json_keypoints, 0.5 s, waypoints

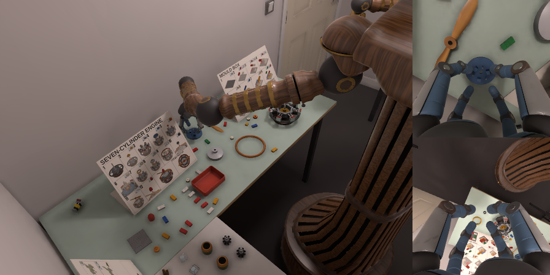R 435 -300 1116, 0 0 -100, 10 100 0, 43, tips 0 -32 179, 32 0 179, 0 31 179, -32 0 179. L 731 479 854, 0 0 -100, -99 -15 0, 62, tips 0 41 179, 40 0 179, 0 -41 179, -41 0 179. Base. Camera -408 981 1965, 64 -32 -70, -52 -85 -9
{"right": {"points": [435.1, -299.9, 1236.3, 432.1, -331.6, 1116.3, 438.3, -268.7, 1116.2], "thumb": [0.0, -31.6, 178.5], "index": [31.7, 0.0, 178.8], "middle": [0.0, 31.2, 178.7], "ring": [-31.7, 0.0, 178.7]}, "left": {"points": [731.4, 478.7, 974.3, 690.7, 472.8, 854.3, 771.8, 485.3, 854.3], "thumb": [0.0, 40.9, 179.0], "index": [40.4, 0.2, 179.4], "middle": [-0.1, -40.7, 179.0], "ring": [-40.9, -0.2, 179.2]}, "base": [0.0, 0.0, 0.000]}

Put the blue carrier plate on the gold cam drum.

{"right": {"points": [435.0, -299.8, 1236.3, 432.0, -331.5, 1116.4, 438.2, -268.7, 1116.2], "thumb": [0.0, -32.3, 178.8], "index": [32.1, 0.0, 178.9], "middle": [0.0, 31.5, 178.9], "ring": [-32.1, 0.0, 178.9]}, "left": {"points": [732.9, 477.8, 945.0, 691.8, 472.4, 825.1, 773.4, 483.9, 824.9], "thumb": [0.0, 40.2, 179.0], "index": [40.5, 0.2, 179.3], "middle": [-0.1, -41.1, 178.9], "ring": [-40.3, -0.3, 179.3]}, "base": [0.1, 0.0, 0.000]}
